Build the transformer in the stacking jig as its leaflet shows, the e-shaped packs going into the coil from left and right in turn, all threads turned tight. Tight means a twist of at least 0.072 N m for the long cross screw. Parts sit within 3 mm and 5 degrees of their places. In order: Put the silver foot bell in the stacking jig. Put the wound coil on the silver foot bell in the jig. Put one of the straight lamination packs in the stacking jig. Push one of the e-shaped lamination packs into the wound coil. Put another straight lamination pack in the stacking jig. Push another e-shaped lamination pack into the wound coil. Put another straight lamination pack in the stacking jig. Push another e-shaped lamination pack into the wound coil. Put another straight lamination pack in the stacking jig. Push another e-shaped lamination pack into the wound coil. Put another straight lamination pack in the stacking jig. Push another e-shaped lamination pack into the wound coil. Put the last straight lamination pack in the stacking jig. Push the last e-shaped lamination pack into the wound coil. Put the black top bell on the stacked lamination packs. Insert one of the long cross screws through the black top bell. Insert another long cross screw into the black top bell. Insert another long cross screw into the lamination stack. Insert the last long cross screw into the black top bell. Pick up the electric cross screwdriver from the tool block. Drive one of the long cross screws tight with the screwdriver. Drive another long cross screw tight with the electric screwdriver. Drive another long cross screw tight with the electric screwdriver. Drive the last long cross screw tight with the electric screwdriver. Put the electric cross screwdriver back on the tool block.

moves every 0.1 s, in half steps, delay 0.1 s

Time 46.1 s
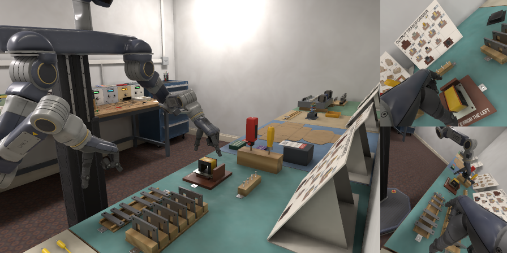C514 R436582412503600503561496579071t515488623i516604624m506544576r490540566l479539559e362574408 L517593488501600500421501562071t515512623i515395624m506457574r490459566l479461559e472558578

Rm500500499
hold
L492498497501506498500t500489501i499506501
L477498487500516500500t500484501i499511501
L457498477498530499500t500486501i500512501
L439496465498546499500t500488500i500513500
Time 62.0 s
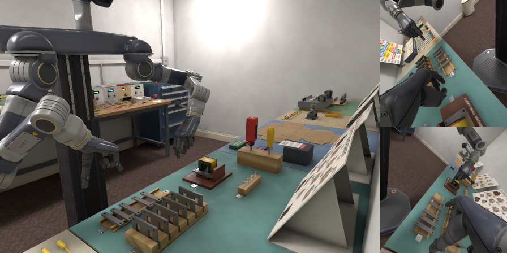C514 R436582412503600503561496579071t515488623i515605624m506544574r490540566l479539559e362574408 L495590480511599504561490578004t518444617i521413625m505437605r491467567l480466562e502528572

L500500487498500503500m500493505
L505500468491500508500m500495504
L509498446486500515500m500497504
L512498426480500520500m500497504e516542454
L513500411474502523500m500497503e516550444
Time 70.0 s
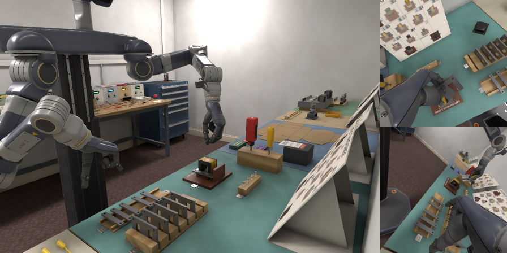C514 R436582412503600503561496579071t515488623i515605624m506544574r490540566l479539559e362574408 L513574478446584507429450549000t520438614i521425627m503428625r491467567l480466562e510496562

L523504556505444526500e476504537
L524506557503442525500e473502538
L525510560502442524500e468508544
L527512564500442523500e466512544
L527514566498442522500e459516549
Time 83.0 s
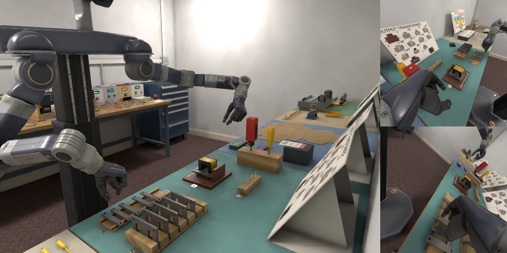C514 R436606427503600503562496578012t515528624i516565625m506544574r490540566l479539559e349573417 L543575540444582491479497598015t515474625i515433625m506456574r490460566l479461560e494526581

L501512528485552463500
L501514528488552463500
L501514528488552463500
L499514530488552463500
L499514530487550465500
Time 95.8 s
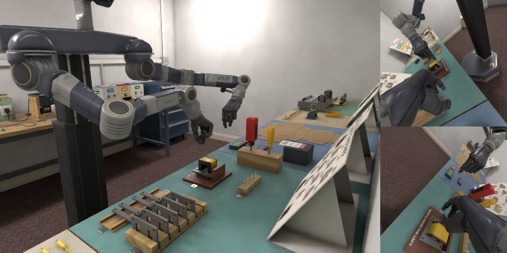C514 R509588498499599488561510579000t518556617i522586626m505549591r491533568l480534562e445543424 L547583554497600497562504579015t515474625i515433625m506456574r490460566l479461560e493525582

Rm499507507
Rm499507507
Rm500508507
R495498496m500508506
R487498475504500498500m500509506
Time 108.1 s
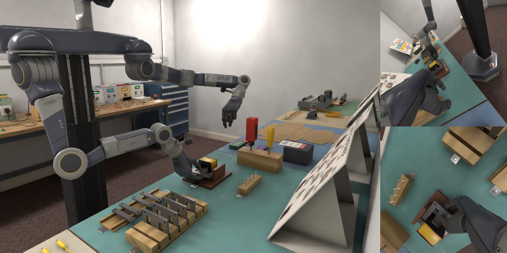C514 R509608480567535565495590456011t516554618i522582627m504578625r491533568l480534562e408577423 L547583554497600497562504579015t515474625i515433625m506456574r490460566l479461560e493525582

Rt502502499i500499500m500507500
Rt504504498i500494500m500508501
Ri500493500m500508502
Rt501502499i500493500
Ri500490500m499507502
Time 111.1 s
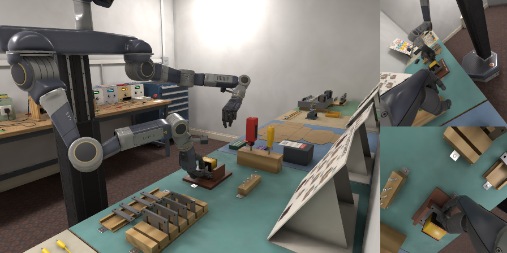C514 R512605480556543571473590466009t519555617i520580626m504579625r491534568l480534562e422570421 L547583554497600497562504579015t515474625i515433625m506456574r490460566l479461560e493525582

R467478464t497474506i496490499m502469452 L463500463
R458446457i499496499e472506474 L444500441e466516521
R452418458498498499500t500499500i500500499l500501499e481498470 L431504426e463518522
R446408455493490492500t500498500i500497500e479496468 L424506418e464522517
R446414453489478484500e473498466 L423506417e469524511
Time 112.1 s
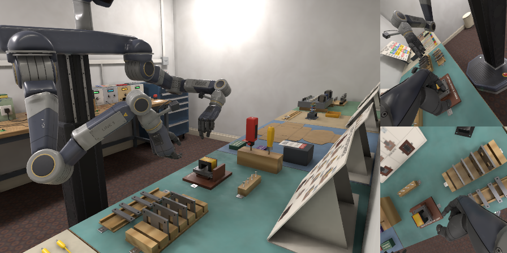C514 R486578455539546580521580444005t516534623i516564624m506543572r490540564l479539558e398574407 L512586515497600497562504579015t515474625i515433625m506456574r490460566l479461560e479536588

R451478452473452464500t499492501i499504501m500501502r500500502l500500501 L424506418e508520486
R451478452473452464500m500500502r500500502 L423506417e518518481
R451480452474452462500i499507502m500500502r500500502 L424506415
R451480452474452462500m500500501r500500501l501500501 L424504415
R450484454471452465500 L423506417
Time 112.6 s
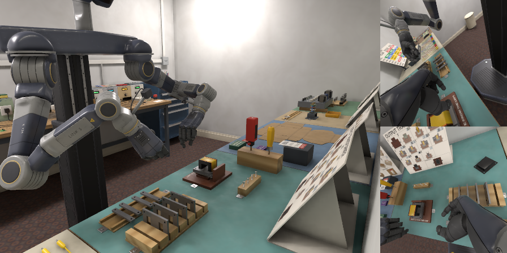C514 R474573444522554581565554446014t515527624i515567625m506543574r490540565l478539559e383577408 L494588494497600497562504579015t515474625i515433625m506456574r490460566l479461560e482541584

R450488454470450467500 L423506417e545520452
R452492455472448468500 L424506415
R450498456472448471500 L423506417
R452502458470448474500e465484486 L423506417
R451506459468448475500e470480479 L423506417
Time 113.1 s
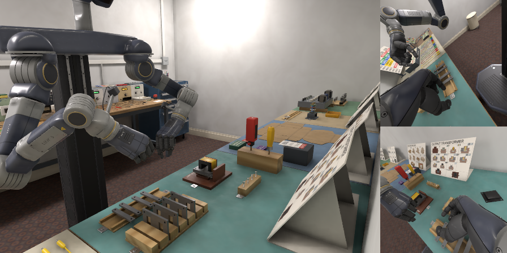C514 R459572430503572569597515480015t515526624i515568625m506543574r490540566l479539559e369576408 L471590469497600497562504579015t515474625i515433625m506456574r490460566l479461560e497549565

R449512461468446475500e474484482 L424506418
R451516462467446477500e476486482 L425510417
R450514464466446479500 L427520421498502499500
R450516464466448479500 L442546437
R450516464467448477500 L462566458
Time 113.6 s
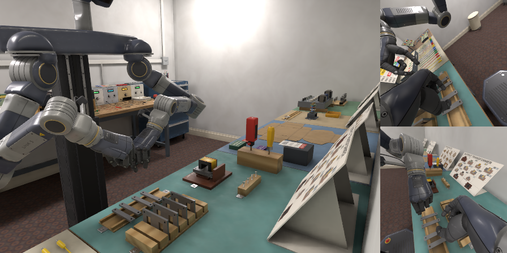C514 R447576419493589545597497523015t515526624i515568625m506543574r490540566l479539559e363572404 L453594449497600497563504578015t515474625i515433625m506456574r490460566l479461560e503556541

R450516466466446479500 L479562478
R450516466466446479500 L489544491
R452518468468448480500e472484494 L497524498
R453516469471452482500e463476489 L500512500
R463512476478464486500e461470485
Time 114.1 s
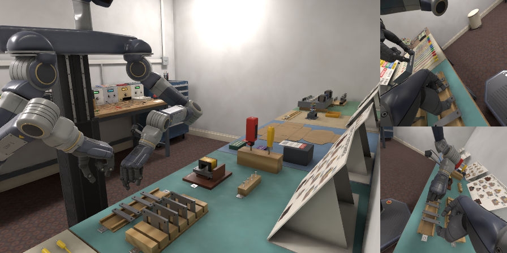C514 R434581408498599513574493567015t515526624i515568625m506543574r490540566l479539559e356569403 L449606443498600497563504578015t515474625i515433625m506456574r490460566l479461560e499562534

R474508485485476491500e472478491
R488504493491486495500
hold
hold
hold
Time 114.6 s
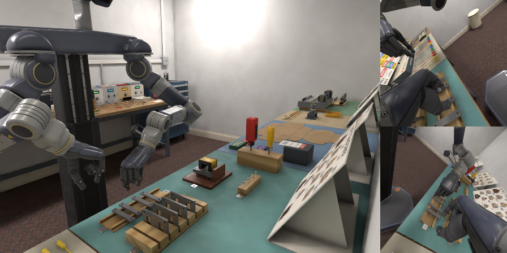C514 R430582404502600504561496579015t515526624i515568625m506543574r490540566l479539559e350565401 L449606443498600497563504578015t515474625i515433625m506456574r490460566l479461560e499562535

hold
hold
L500500503
L501500506
R499498504
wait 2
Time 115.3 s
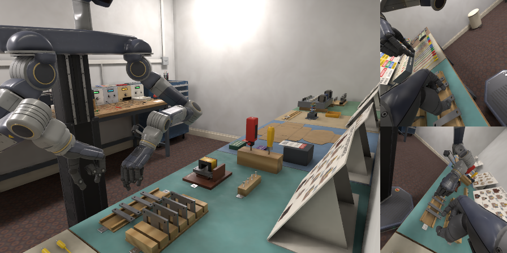C514 R430582404502600504561496579015t515526624i515568625m506543574r490540566l479539559e350565401 L449606444498600497563504578015t515474625i515433625m506456574r490460566l479461560e499562535

hold
L511508516500498500500
L522518530
L527530536
L527538534499498502500
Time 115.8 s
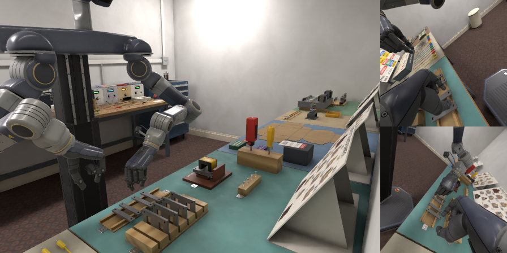C514 R430582404502600504561496579015t515526624i515568625m506543574r490540566l479539559e350565401 L452609448498600497562504578015t515474625i515433625m506456574r490460566l479461560e499561539

L518540522
L505534509
L499518502
L499506502
R499500502
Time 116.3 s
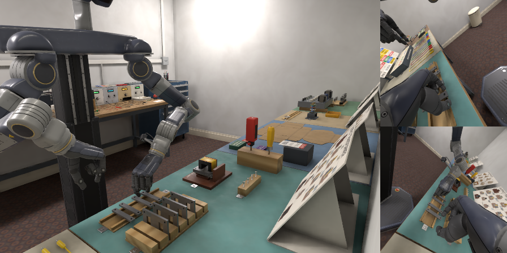C514 R430582404502600504561496579015t515526624i515568625m506543574r490540566l479539559e350565401 L455617451497600496561505579015t515474625i515433625m506456574r490460566l479461560e497561546

hold
Lt500495500i500504500
Lt500494500i500505500
Li500505500
Lt500495500i500505500
Lt500495500i501505500
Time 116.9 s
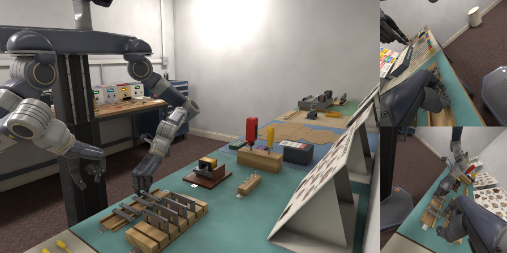C514 R430582404502600504561496579015t515526624i515568625m506543574r490540566l479539559e350565401 L455617451497600496561505579006t515468625i515438626m506457574r490460566l479461560e497561546

Lt500495500i501506500
Lt501489496i502512496m500500499r500500499l500500499
Lt503477490i504523489m500500497r500500497l500500497
L499498502t504467484i506532483l501500497
L499486502i506530484m500500497r500500497
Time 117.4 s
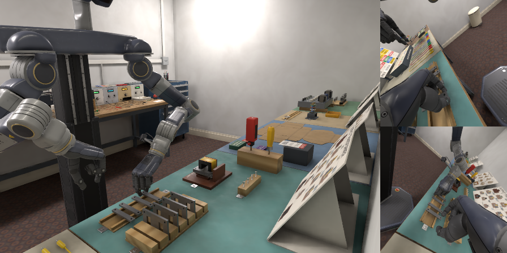C514 R430582404502600504561496579015t515526624i515568625m506543574r490540566l479539559e350565401 L455617451497600496561505579002t515466624i516441625m506456572r490460564l479461558e497561546

L499470502i506530484m500500497r500500497l501499497
L499458502m500500497
L499448502t505468485m500500497r500500497l500500498
L500430500m500500497r499500497l500500498
L505416506501500498500
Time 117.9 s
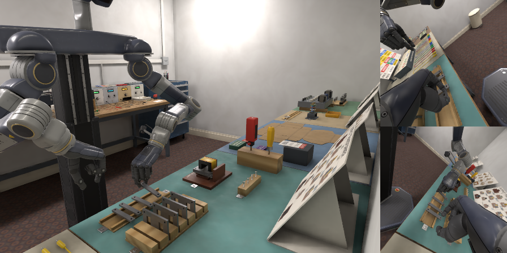C514 R430582404502600504561496579015t515526624i515568625m506543574r490540566l479539559e350565401 L455607451497600496561505579002t515466624i516441625m507456568r491460560l479460554e499559546

L524416524502500497500m500500497r500499498l500499498
L548430542504500495500e525450537
L569458558502500494500
L580484567503502492500m500499498r499499499l500499499
L583498569506502492500
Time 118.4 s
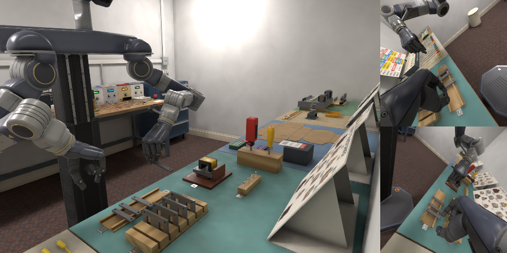C514 R430583404502600504561496579015t515526624i515568625m506543574r490540566l479539559e350565401 L467590461501600498561501579002t515466624i516441625m507456564r490459557l479459552e503549553

L583504569506500492500
L581504568505500491500r500499499
L580504567505500491500e475470554
L569502558505500494500e481474541
L556502549504500495500e482482529
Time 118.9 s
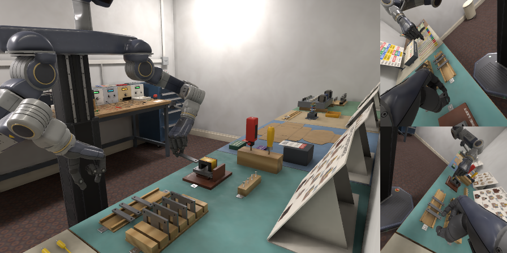C514 R430583404502600504561496579015t515526624i515568625m506543574r490540566l479539559e350565401 L490591480508600503561493579002t515466624i516441625m507455563r490458556l478459551e496541572

L540502533504500495500e488490519
L526502522e494492511
L513500513
L504498505
hold
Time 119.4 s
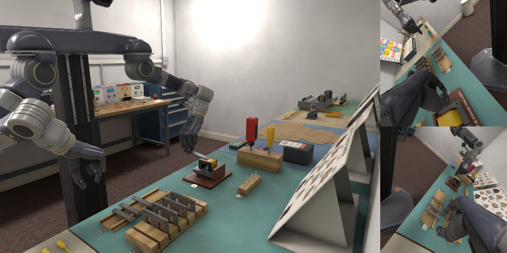C514 R430582404502600504561496579015t515526624i515568625m506543574r490540566l479539559e350565401 L498591487510599505561490578002t515466624i516441625m507455563r490458556l478459551e493538577

hold
hold
hold
L502522501500500497500
L505544504500496497500
L508550506498492499500
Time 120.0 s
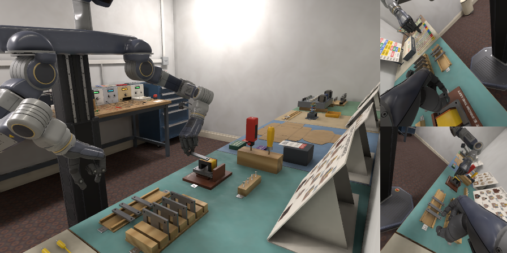C514 R430582404502600504561496579015t515526624i515568625m506543574r490540566l479539559e350565401 L499595487512599505561489579002t515466624i516441625m507455563r490458556l478459551e493539577

L509546507498488499500
L511540506500488500500
L511534506500490500500
L508530503e497508498
L504524501
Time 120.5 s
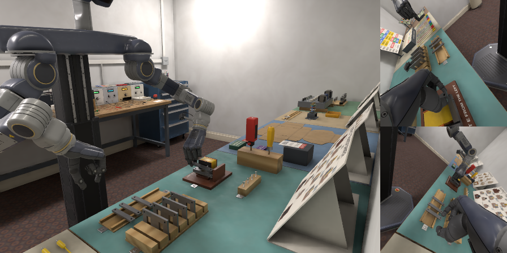C514 R430582404502600504561496579015t515526624i515568625m506543574r490540566l479539559e350565401 L502606488511599506553490584002t515466624i516441625m507455563r490458556l478459551e488545578

L506514499501504498500
L507506498500506497500
L504502498498504499500
hold
hold
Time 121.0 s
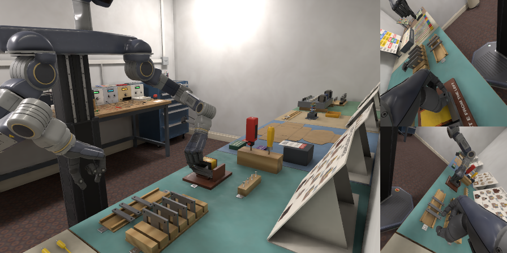C514 R430582404502600504561496579015t515526624i515568625m506543574r490540566l479539559e350565401 L503609488512599505556489582002t515466624i516442625m507455563r490458556l478459551e489545576

L501500498500500500500
hold
Lt503475490i504523490r500499500
Lt501491497i501508497r500499500
Lt500501500i500499500r500501500
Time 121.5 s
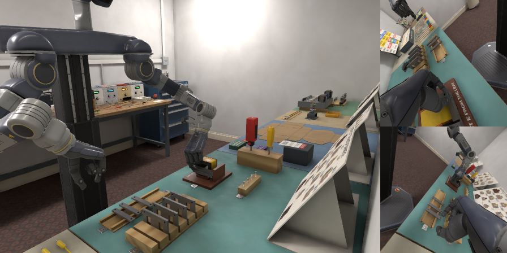C514 R430582404502600504561496579015t515526624i515568625m506543574r490540566l479539559e350565401 L503609488512599505556489582003t516466624i517441625m507455563r490457556l478459551e489545576

Lt500502500i499498500r500501500
Lt499503500i499498500
Lt499504500i499497500
Lt499508500i499493500m500502503r500500503l500501501
Lt499508500i500495500m500502505r500501504l500502505
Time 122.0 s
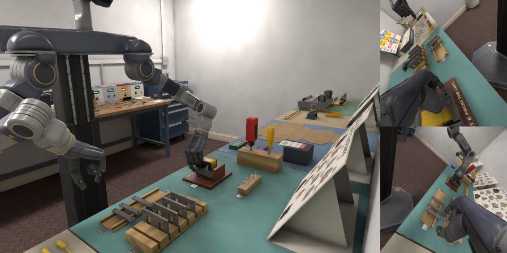C514 R430582404502600504561496579015t515526624i515568625m506543574r490540566l479539559e350565401 L504609488512599505556489582009t516470624i515437626m507455563r490458556l478459551e489546576

Lm500501507r500501507l500501504
Lt500501500m500500504
L496496502t500498500r500501504l501500502
L492482504m500500502r500500502
L488466506500502500500r500500502l500500502
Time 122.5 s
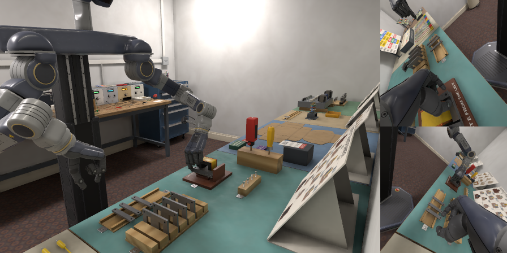C514 R430582404502600504561496579015t515526624i515568625m506543574r490540566l479539559e350565401 L503609488512599505556489582015t515475624i515432626m507457570r490460564l479460556e489545576

L485444503500506500500m500500502l500500502
L482430496500510500500m499500502
L474436478500510500500m499500502e533472487
L468450463500506500500l500500501
L471466462m500499502
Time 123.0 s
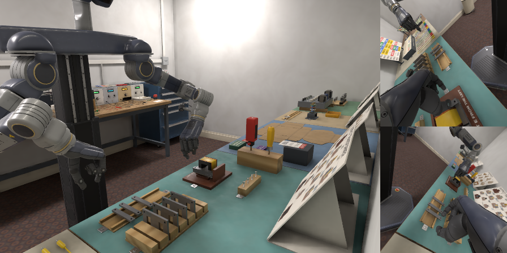C514 R430582404502600504561496579015t515526624i515568625m506543574r490540566l479539559e350565401 L498594485512599504561489579014t515474624i516432626m506457573r490460566l478460559e492540577

L478482473
L488492486
Ll501501500
L497500500
hold
Lt500493500i504493500m500504501r500505499l502503500
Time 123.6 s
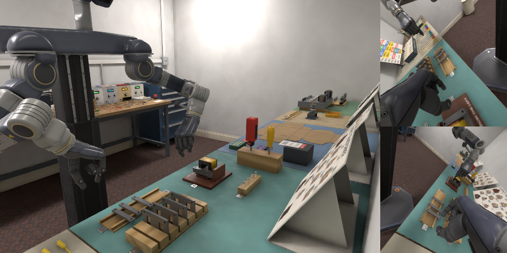C514 R430582404502600504561496579015t515526624i515568625m506543574r490540566l479539559e350565401 L495590480512599504561489578015t515474624i516432626m506456574r490460566l479461559e497539572

Lt502480497i504491500m500500505
Lt502478495i504490500m499497508r500505499l501503501
Lt503478494i502489500m499497508r500503501l501502502
Lt502486495i501490500m499496508r500503502l501502503
Li501493500m500496508
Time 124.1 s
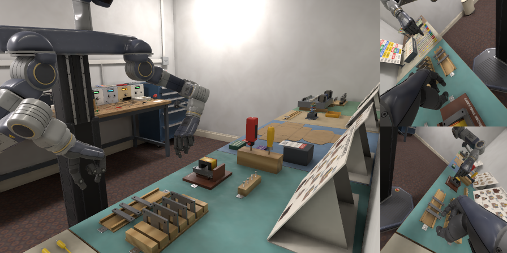C514 R430582404502600504561496579015t515526624i515568625m506543574r490540566l479539559e350565401 L494590480512599504561489578000t518449619i520418626m505455584r491466567l480466561e497539572

Lm500495508
Lm500494508
Lm500494508r500500499
Lm500493507
Lm500492507
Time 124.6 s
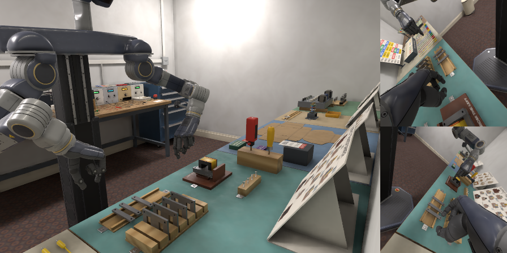C514 R430582404502600504561496579015t515526624i515568625m506543574r490540566l479539559e350565401 L494590480512599504561489578000t518444617i521413626m505448596r491467568l480467562e497539572

Lm500492507
Lm500491506
L498498499m499491506
L499498479495500506500m499492505
L501500453489500511500m500494504
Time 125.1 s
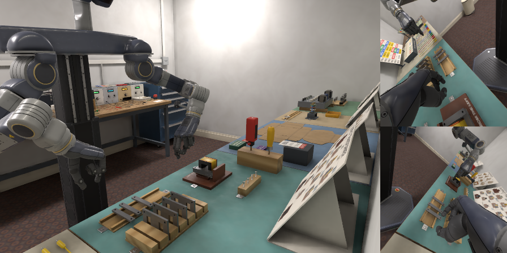C514 R430582404502600504561496579015t515526624i515568625m506543574r490540566l479539559e350565401 L494590480512599504561489578005t518444617i521413626m505434607r491467568l480467562e497539572

L503500424482502516500m500496504
L504498404478500521500m500497504e522536436
L501500394476500524500m500498503e518540428
L502500393474500523500m500497503e513542424
L502500393474500523500m500497503e509542421
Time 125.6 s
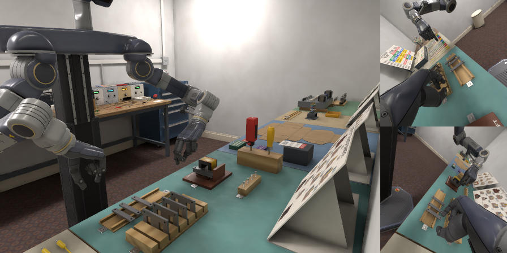C514 R430582404502600504561496579015t515526624i515568625m506543574r490540566l479539559e350565401 L495590458495599488561513578009t518444617i521413626m504427614r491467568l480467562e502547558

L502504393474500523500m500497503e501542417
L500520402477500520500m500497503e494538419
L501534417481500515500m500497503e491532427
L500538444m500497503
L499534472496500502500m500497503
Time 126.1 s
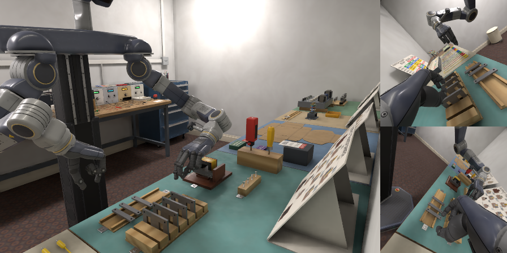C514 R430582404502600504561496579015t515526624i515568625m506543574r490540566l479539559e350565401 L495594430475592468556540572011t518444617i521413626m504422619r491467568l480467562e503558536

L499520492m500497503
L500508500m500497503
Lm500496502
Lm500496502
Lm500497502
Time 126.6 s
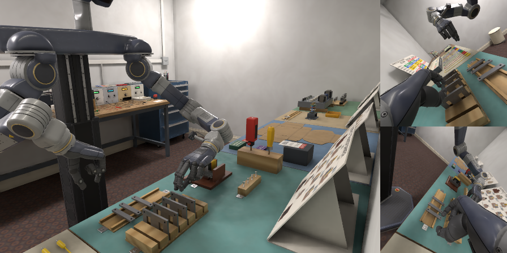C514 R430582404502600504561496579015t515526624i515568625m506543574r490540566l479539559e350565401 L495599425474591467556542571014t518444617i521413626m504416624r491467568l480467562e502560532

hold
L499502502
L499514502
L497528500
L497534500
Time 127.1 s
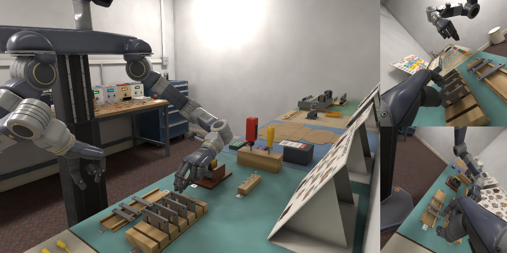C514 R430582404502600504561496579015t515526624i515568625m506543574r490540566l479539559e350565401 L495601425475591467556542571015t518444617i521413626m504413625r491467568l480467562e501560531

L497538500
L499534502
L497528500e498504493
L497514500
L499504502500500500500t501500501
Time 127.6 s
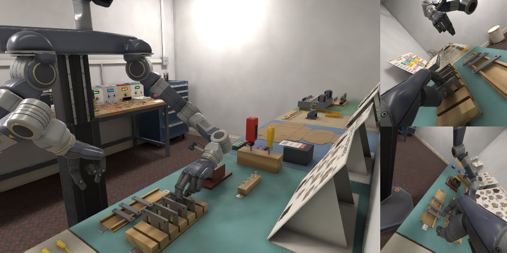C514 R430582404502600504561496579015t515526624i515568625m506543574r490540566l479539559e350565401 L495610425474591467556542571015t518444617i521413626m504413625r491467568l480467562e499563529

Lt501499500
Lt501498499
Lt501497498
Lt501496497
Lt502498498i500513500m500510500
Lt503492494i501511500
Lt503487491i500510500m500510500
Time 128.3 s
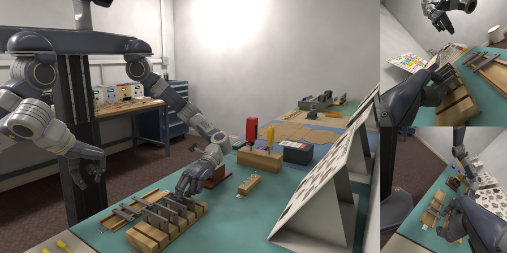C514 R430582404502600504561496579015t515526624i515568625m506543574r490540566l479539559e350565401 L495611425474591467556542571008t520443616i521420626m504419626r491467568l480467562e499563529

Lt503486490i500509500m500506500
Lt501487491i499509500
Lm500504500
Li499510499m499505499
Li500510499m499507498
Lt500488491m500507497
Lm500508497
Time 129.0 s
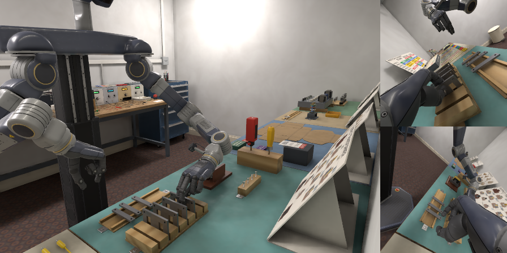C514 R430582404502600504561496579015t515526624i515568625m506543574r490540566l479539559e350565401 L495611425474591467556542572000t520440614i521426627m503427625r491467568l480467562e499563530

Lm501508497
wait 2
L498476499
L498450499
L497430500
L498420503500498500500e522472514
L501406511506490499500e529460525
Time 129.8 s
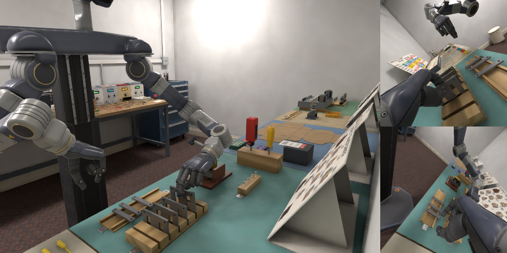C514 R430583404502600504561496579015t515526624i515568625m506543574r490540566l479539559e350565401 L495602425474591467556542571000t520440614i522427627m504428625r491467568l480467562e501561531

L504398524513480500500e533450539
L507418541523464500500e531442555
L509446553531452499500
L511466557537446498500
L513474558538444499500
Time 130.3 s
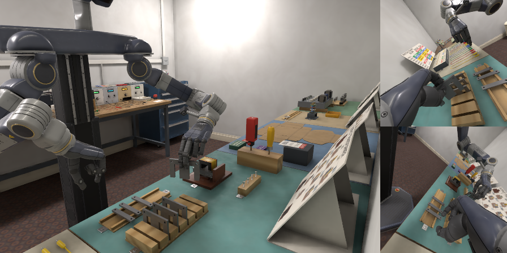C514 R430582404502600504561496579015t515526624i515568625m506543574r490540566l479539559e350565401 L497581433483596477536528589000t520440614i521426627m504429625r491467568l480467562e509547543

L513480558536444503500
L514482557535444507500
L515484555535444510500e515440514
L518484555534442511500e512444507
L520488556532442515500e507454508
